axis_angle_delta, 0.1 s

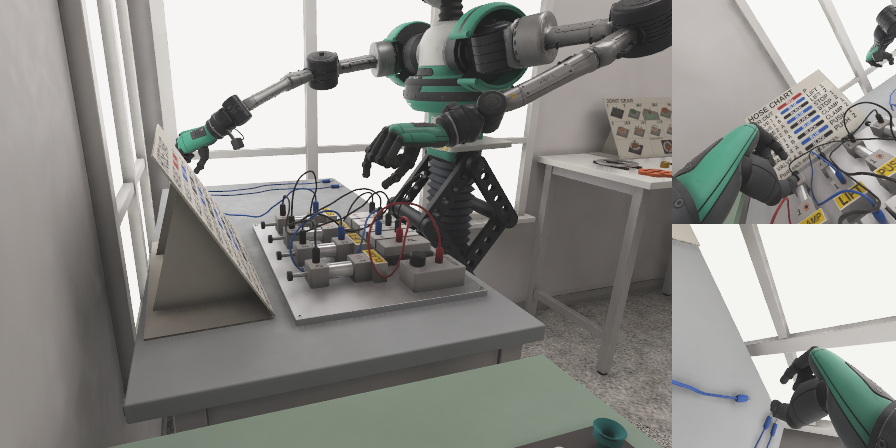R 717 -129 115, 18 -53 -83, 98 20 8, 14, tips 15 26 125, 15 68 126, 6 43 74, -10 40 66, -22 38 59. L 385 422 190, 48 -16 -86, -86 9 -50, 15, tips 15 -26 124, 15 -68 125, 6 -44 74, -10 -40 66, -21 -39 59. Base. Camera 698 1172 365, -28 -91 -31, -95 30 0

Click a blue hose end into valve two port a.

right position: 0.5 -1.8 -2.1; rotation: -0.54 -0.08 0.84 15.5; gripper: 1.5; thumb: 0.0 0.0 0.0; index: 0.0 0.0 0.0; middle: 0.0 0.0 0.0; ring: 0.0 0.1 0.0; little: 0.0 0.0 0.0
left position: -0.7 0.8 0.1; rotation: -0.09 -0.97 0.21 2.6; gripper: 1.4; thumb: 0.0 0.0 0.0; index: 0.0 0.1 0.0; middle: 0.0 0.0 0.0; ring: 0.0 0.0 0.0; little: 0.0 0.0 0.0
base: 0.0 0.0 0.0
